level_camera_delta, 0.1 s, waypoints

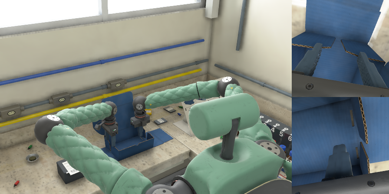R -26 1055 1610, 0 100 0, 82 0 57, 0. L -194 1030 1497, 0 100 2, -55 -2 83, 63. Base. Camera 1121, 0 45 89, 100 -1 0

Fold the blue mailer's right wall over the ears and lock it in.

R532466521500500500500 L502509501498500499503 B500500500
